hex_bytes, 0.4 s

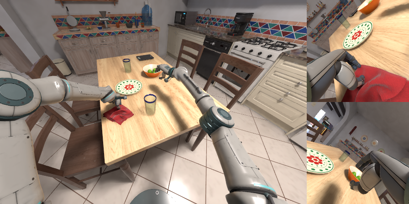R 38 387 720, -36 78 51, -45 -63 64, 45, tips 15 18 122, 21 77 123, 4 77 123, -13 78 119, -28 80 107. L -243 521 515, 0 100 1, 17 1 -99, 28, tips 15 -26 121, 21 -67 123, 4 -71 123, -13 -72 120, -28 -74 108. Camera 544, 0 69 73, 100 0 0

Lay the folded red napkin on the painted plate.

80080080080080080085A8008008008008008008008008008008008008008008008007FF874800800800A427FF83D8108007DA8057FE7EC800800800800800800800
